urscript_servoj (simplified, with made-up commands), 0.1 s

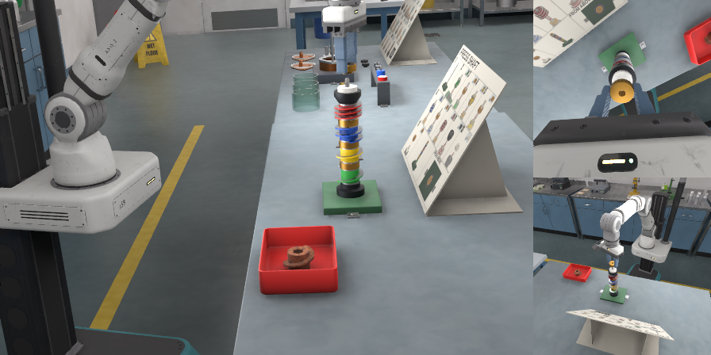R joints 0 37 54 0 89 -167, 700 1 1074, 0 0 -100, -22 -98 0, 36. Torso joints 396. Camera 1006 -1502 1383, -29 90 -33, 96 29 -7
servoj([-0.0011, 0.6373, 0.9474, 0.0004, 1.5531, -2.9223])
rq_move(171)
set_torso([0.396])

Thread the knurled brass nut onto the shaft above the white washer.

servoj([-0.0010, 0.6327, 0.9724, 0.0006, 1.5327, -2.9218])
rq_move(198)
